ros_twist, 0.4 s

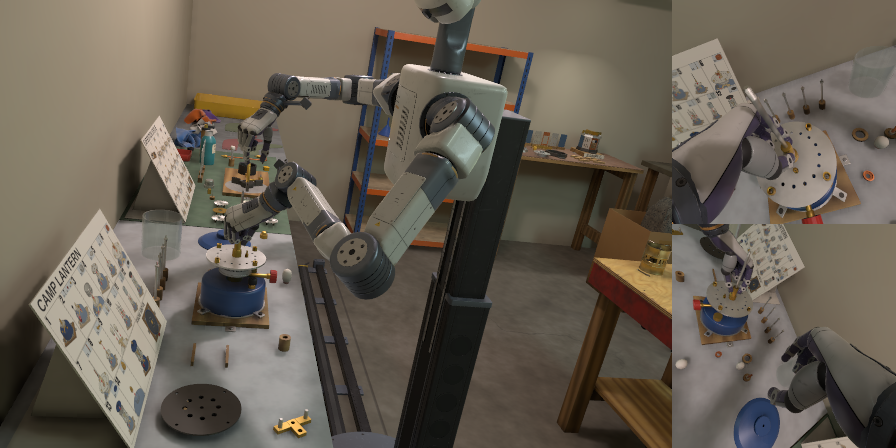R 444 -274 1134, 0 0 -100, 71 71 0, 27, tips 15 18 124, 15 76 125, 6 44 75, -10 40 67, -21 39 60. L 475 5 1000, 2 -34 -94, -99 -11 1, 1, tips 14 -35 124, 20 -58 126, 6 -44 70, -10 -40 62, -21 -40 55. Base. Camera 513 1325 1538, -19 -92 -33, -98 14 15

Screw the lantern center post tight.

right_twist: {linear: {x: 0.000, y: 0.000, z: 0.000}, angular: {x: 0.00, y: 0.00, z: 0.00}}
right_gripper: {position: 0.027}
right_thumb: {thumb_x: 0.000, thumb_y: 0.000, thumb_z: 0.000}
right_index: {index_x: 0.000, index_y: 0.000, index_z: 0.000}
right_middle: {middle_x: 0.000, middle_y: 0.000, middle_z: 0.000}
right_ring: {ring_x: 0.000, ring_y: 0.000, ring_z: 0.000}
right_little: {little_x: 0.000, little_y: 0.000, little_z: 0.000}
left_twist: {linear: {x: 0.000, y: -0.001, z: -0.002}, angular: {x: 0.01, y: 0.00, z: -1.76}}
left_gripper: {position: 0.000}
left_thumb: {thumb_x: 0.005, thumb_y: -0.001, thumb_z: 0.000}
left_index: {index_x: 0.000, index_y: 0.000, index_z: 0.000}
left_middle: {middle_x: 0.000, middle_y: 0.000, middle_z: -0.009}
left_ring: {ring_x: 0.000, ring_y: 0.000, ring_z: -0.008}
left_little: {little_x: -0.002, little_y: -0.003, little_z: -0.005}
cmd_vel: {linear: {x: 0.000, y: 0.000}, angular: {z: 0.000}}
